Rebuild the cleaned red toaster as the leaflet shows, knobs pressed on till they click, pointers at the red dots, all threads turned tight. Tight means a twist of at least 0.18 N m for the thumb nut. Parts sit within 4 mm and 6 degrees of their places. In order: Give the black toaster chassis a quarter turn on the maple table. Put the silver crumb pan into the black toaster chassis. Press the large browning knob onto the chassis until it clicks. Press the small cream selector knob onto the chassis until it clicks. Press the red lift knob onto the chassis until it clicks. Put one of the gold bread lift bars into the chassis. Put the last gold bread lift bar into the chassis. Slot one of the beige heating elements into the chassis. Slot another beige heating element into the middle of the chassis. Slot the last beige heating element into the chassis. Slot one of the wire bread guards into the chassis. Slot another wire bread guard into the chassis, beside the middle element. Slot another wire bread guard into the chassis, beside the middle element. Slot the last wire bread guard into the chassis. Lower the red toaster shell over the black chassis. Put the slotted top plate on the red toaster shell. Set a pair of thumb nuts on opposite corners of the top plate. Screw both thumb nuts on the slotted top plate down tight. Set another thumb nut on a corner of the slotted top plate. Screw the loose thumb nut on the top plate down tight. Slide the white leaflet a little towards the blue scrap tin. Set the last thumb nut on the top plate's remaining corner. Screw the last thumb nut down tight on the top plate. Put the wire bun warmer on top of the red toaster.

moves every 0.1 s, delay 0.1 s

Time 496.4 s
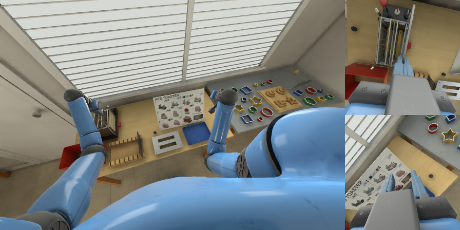C556 R567638379512573568591519464040e550651283 L371662367493597525597500526004e412629286

hold
hold
hold
L500497500498500499500
L500492500497500499500
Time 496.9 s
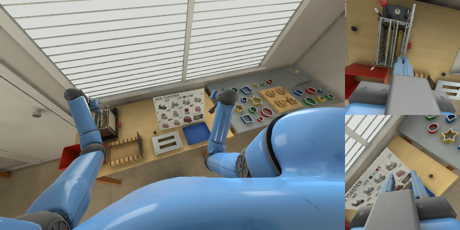C556 R567638379512573567591519464040e550651283 L371662368494597524597499526003e411628286

L500491500496500499500
L501494500495500499500
L501496499496500499500
L500497499497500499500
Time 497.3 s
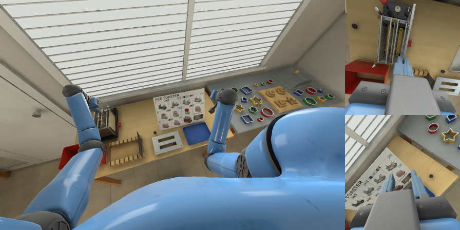C556 R567638379512573567591519464040e550651282 L371659367496598518597500526003e410624289

hold
L500499500
hold
hold
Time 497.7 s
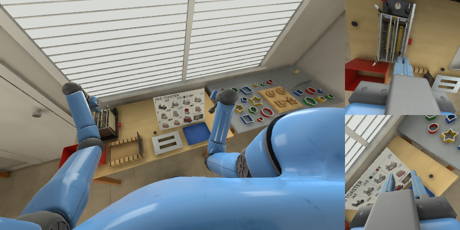C556 R567638379512573567591519464040e550651282 L371659367496599516596499526003e410623290

L501498499502500500500
L501497497503500501500
L501497496503500502500
L501498496503500501500
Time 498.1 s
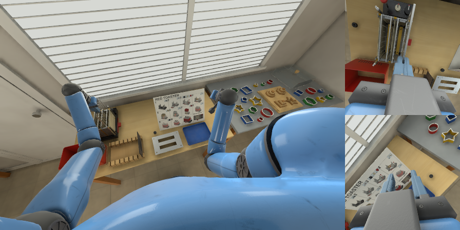C556 R567638379512573567591519464040e550651282 L372658366495598520597500526003e411626288

L501502498503500501500
L501506498
L501506498501500500500
L500505499
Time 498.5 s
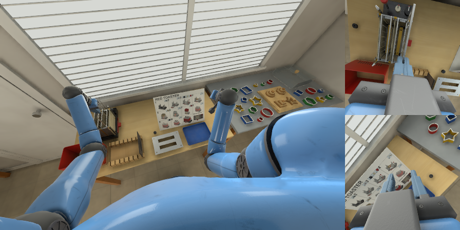C556 R567638379512573567591519464040e550651282 L372660366494597522596500526003e412628286

L500504500499500500500
L500504502497500499500
L499502503497500499500
L499501503497500499500
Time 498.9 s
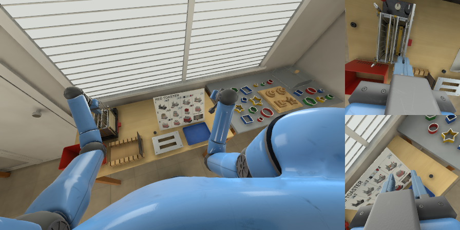C556 R567638379512573567591519464040e550651282 L372662367495598518596500526003e411626288

L500500502
hold
hold
hold
L500511500
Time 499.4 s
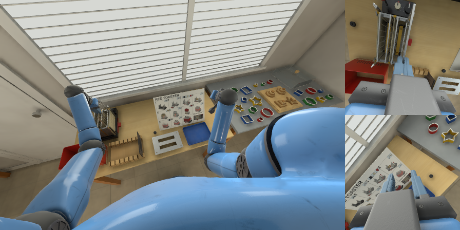C556 R567638379512573567591519464040e550651282 L372662367496598517596500526003e411625289

L500523500
L500530500
L500532500
L501533500
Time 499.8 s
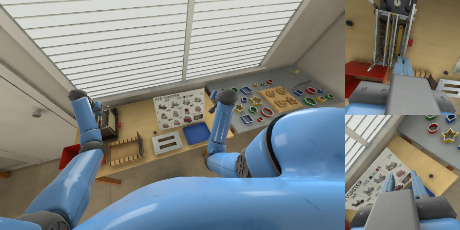C556 R567638379512573567591519464040e550651282 L372675367496598517596500526003e412627287

L501531500
L500525499
L500518499
L500513500
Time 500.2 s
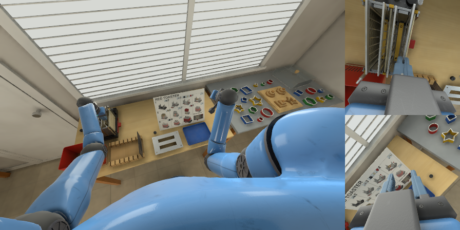C556 R567638379512573567591519464040e550651282 L372686367496598517596500526003e412628286

L500510500
L501505500
hold
L500501499
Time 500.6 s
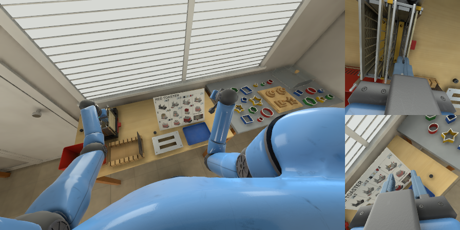C556 R567638379512573567591519464040e550651282 L372689367495598517596500526003e412628287

hold
L500501499500500500510
hold
hold
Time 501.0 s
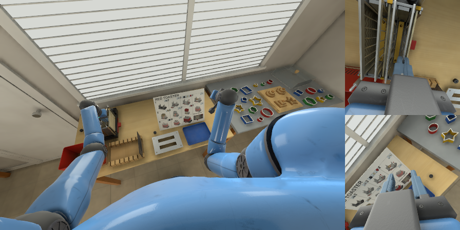C556 R567638379512573567591519464040e550651282 L372689367495598517596500526003e412628286

hold
L500498500500500500511
L499486499
L498474497
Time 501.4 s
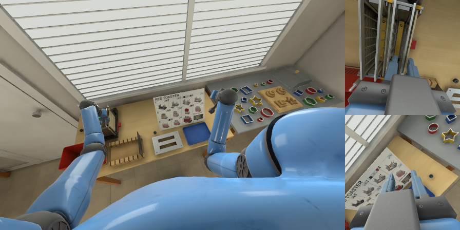C556 R567638379512573567591519464040e550651282 L371685367495598517596500526025e412628286

L494473488499495500500
L490477480499488500500
L488483478499484499500
L488488479498482499500
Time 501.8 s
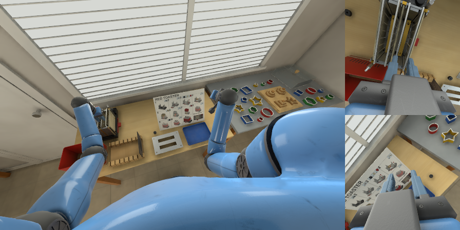C556 R567638379512573567591519464040e550651282 L368677360493599516591500541025e411631282

L490492480498482500500
L490494481498482500500
L490496481498481500500
L490497481499481501500
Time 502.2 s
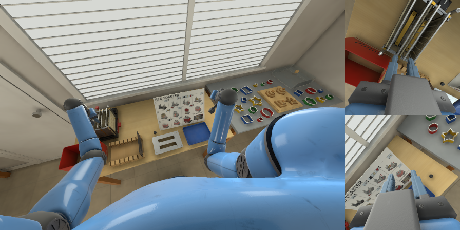C556 R567638379512573567591519464040e550651282 L363674350489599510573501568025e411633279

L490499481499481501500
L490500480499481501500
L490501481500482501500
L489502482500482501500
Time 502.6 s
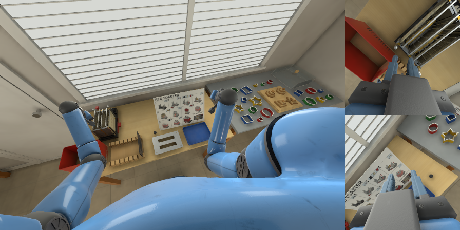C556 R567638379512573567591519464040e550651282 L358674342485599506551502586025e411636275

L489503483500481501500
L489504483500481502500
L488505483500482502500
L488506484500482502500
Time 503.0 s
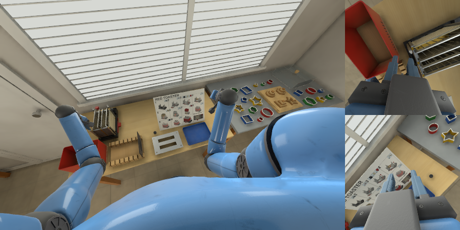C556 R567638379512573567591519464040e550651282 L353676334482598501524503597025e410637272

L487508484500481503500
L486509484501481503500
L485511484501482503500
L484513485501482503500
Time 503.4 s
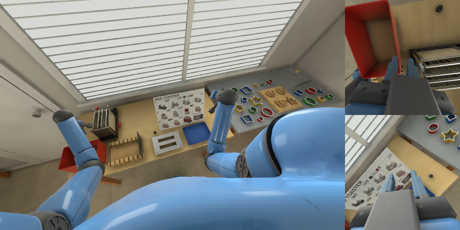C556 R567638379512573567591519464040e550651282 L346681327478597496495502600025e410639269

L484514487501483503500
L485514489501486503500
L488511492501490502500
L492508495501493502500
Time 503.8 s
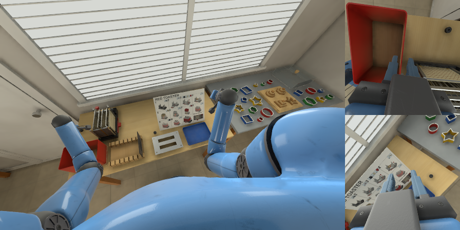C556 R567638379512573567591519464040e550651282 L340686323476597493475500597025e408638268

L495504498
L499501499500499500500
hold
hold
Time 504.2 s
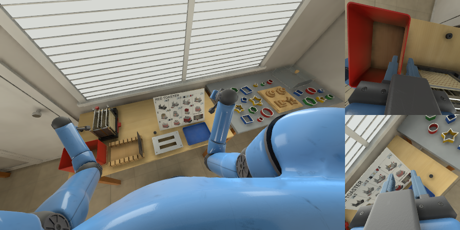C556 R567638379512573567591519464040e550651282 L339687322475597493473500596025e408638268

hold
L500508501
L501517502
L501520501
L500518500500500501500
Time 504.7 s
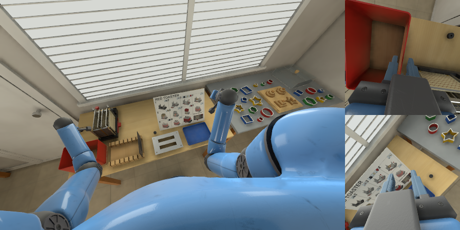C556 R567638379512573567591519464040e550651282 L340693323475597493473500596025e408638268

L500514500
L500510500
L500505500
L500501500
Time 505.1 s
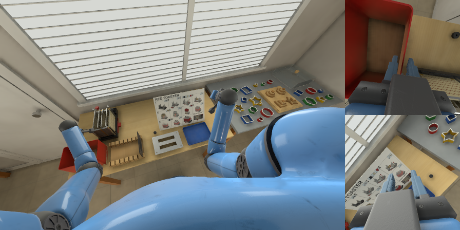C556 R567638379512573567591519464040e550651282 L340698323475596493473500596025e408638268

hold
L500500500500500500476
hold
hold
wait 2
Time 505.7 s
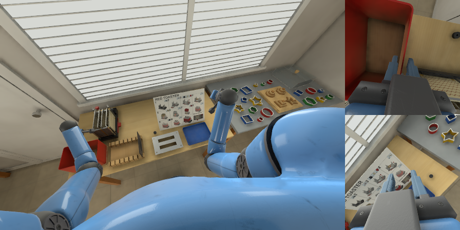C556 R567638379512573567591519464040e550651282 L339698323474596493473500596006e408638268

hold
hold
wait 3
L500488500
L501476500500501499500
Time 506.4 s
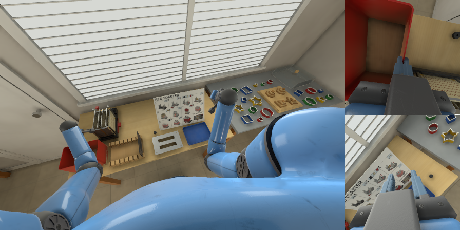C556 R567638379512573567591519464040e550651282 L340698323475596493473500596003e408639268

L501470505499507499500
L501467510499514498500
L500464514499517497500
L499464515499518497500
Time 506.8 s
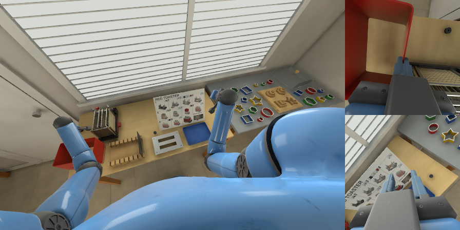C556 R567638379512573567591519464040e550651282 L340684326476597497488500599003e406637270

L499464517499518498500
L499463517499518498500
L499463518500518498500
L500464518500518499500
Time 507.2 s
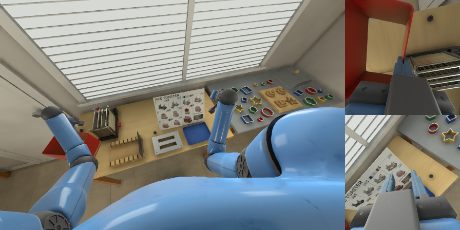C556 R567638379512573567591519464040e550651282 L339668334480598503516501599003e402631275

L502464518500518500500
L503465518500518500500
L504467518500518499500
L505470518500518500500
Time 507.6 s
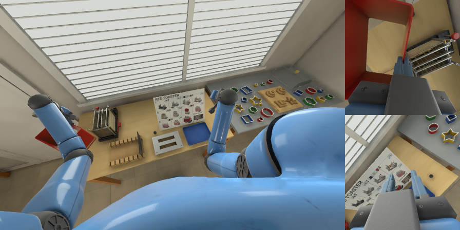C556 R567638379512573567591519464040e550651282 L340652343484598510547499588003e398624281

L506472517500518501500
L507473517500518501500
L509475517500517501500
L511478517501517501500
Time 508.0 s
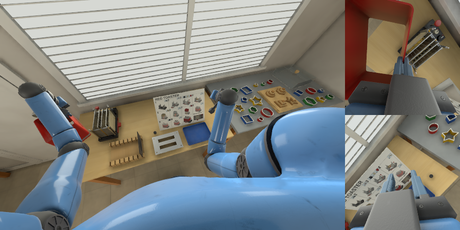C556 R567638379512573567591519464040e550651282 L344640351487598515570498572003e397618287

L512480516501518502500
L514483516501518502500
L517487517501517502500
L520491516501517502500
